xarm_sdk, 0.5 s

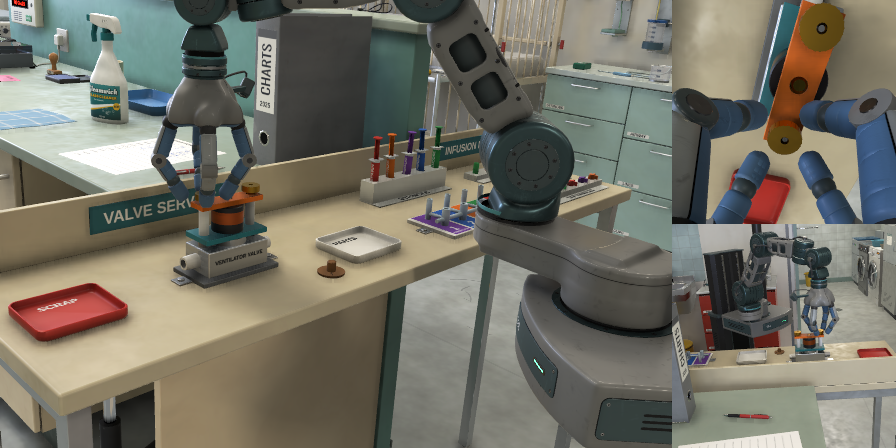R 613 -145 135, 0 0 -100, -27 96 0, 42, tips 0 -31 157, 30 0 157, 0 31 158, -30 0 158. Base. Camera 437 852 439, -1 -94 -33, -100 -1 6
arm.set_servo_cartesian([613.2, -145.3, 134.9, 179.8, -0.1, -164.1])
arm.set_gripper_position(224)
arm.move_thumb(0.0, -30.6, 157.3)
arm.move_index(30.0, 0.0, 157.2)
arm.move_middle(0.0, 30.7, 157.7)
arm.move_ring(-30.4, 0.0, 157.6)
base.move(0.0, 0.0, 0.0)

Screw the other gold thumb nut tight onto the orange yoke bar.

arm.set_servo_cartesian([612.0, -145.2, 133.6, 179.8, -0.1, -164.1])
arm.set_gripper_position(93)
arm.move_thumb(0.0, -18.6, 157.3)
arm.move_index(19.0, 0.0, 157.2)
arm.move_middle(0.0, 17.7, 157.7)
arm.move_ring(-18.4, 0.0, 157.6)
